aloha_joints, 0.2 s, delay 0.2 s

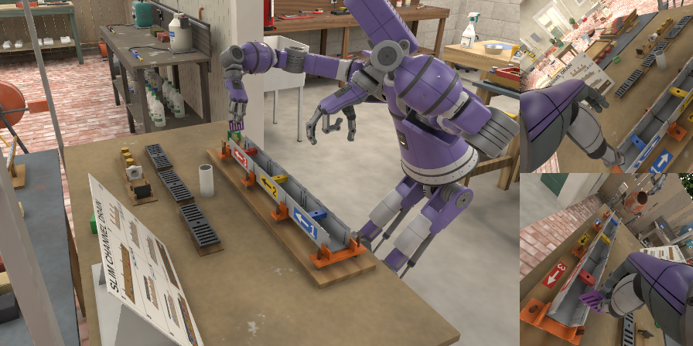R joints 127 43 -88 67 124 -78 -76, 603 -187 189, 20 2 -98, -10 100 0, 1, tips 15 38 124, 23 54 125, 7 54 125, -10 43 55. L joints 148 74 -84 106 93 -87 24, 478 324 317, 0 0 -100, -98 17 0, 78, tips 15 0 124, 24 -93 125, 6 -93 125, -10 -40 66. Torso joints 398. Base. Camera 908 1190 728, -24 -85 -47, -96 28 0
[2.591, 1.293, -1.464, 1.856, 1.625, -1.519, 0.418, 0.81, 0.015, 0.000, 0.124, 0.024, -0.093, 0.125, 0.006, -0.093, 0.125, -0.010, -0.040, 0.066, 2.212, 0.751, -1.531, 1.172, 2.171, -1.355, -1.323, 0.01, 0.015, 0.038, 0.124, 0.023, 0.054, 0.125, 0.007, 0.054, 0.125, -0.010, 0.043, 0.055, 0.398, 0.000, 0.000, 0.000]

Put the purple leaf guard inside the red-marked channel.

[2.592, 1.294, -1.464, 1.856, 1.626, -1.520, 0.418, 0.82, 0.015, 0.000, 0.124, 0.024, -0.094, 0.125, 0.006, -0.094, 0.125, -0.010, -0.041, 0.066, 2.202, 0.753, -1.529, 1.201, 2.173, -1.348, -1.315, 0.00, 0.017, 0.054, 0.118, 0.021, 0.045, 0.122, 0.006, 0.046, 0.121, -0.010, 0.043, 0.055, 0.398, -0.001, 0.000, 0.000]
